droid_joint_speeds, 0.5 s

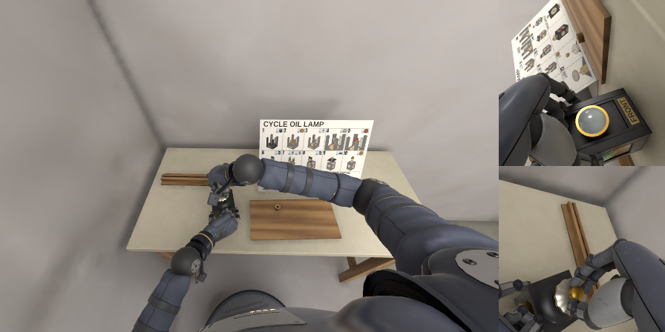R joints 45 28 -66 113 31 -72 36, 472 0 159, 1 1 -100, 79 61 1, 12, tips 15 33 124, 24 60 126, 6 60 126, -9 40 66, -21 39 59. L joints -13 12 -31 109 24 -25 -95, 437 3 73, 89 -4 -45, 4 100 0, 44, tips 14 -7 124, 14 -88 126, 6 -45 63, -10 -43 56, -22 -41 51. Torso joints 843. Camera 124 -17 708, 61 -14 -78, -22 -97 0

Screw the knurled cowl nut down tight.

[-0.09, -0.21, 0.01, 0.02, -0.47, -0.51, 0.68, 1.00, 0.000, 0.012, -0.003, 0.000, -0.007, -0.002, 0.000, -0.007, -0.002, 0.000, 0.000, -0.011, 0.000, 0.000, -0.007, 0.00, 0.00, 0.00, 0.00, 0.00, 0.00, 0.00, 0.70, 0.000, 0.000, 0.000, 0.000, 0.000, 0.000, 0.000, 0.000, 0.000, 0.000, 0.000, 0.000, 0.000, 0.000, 0.000, 0.000]
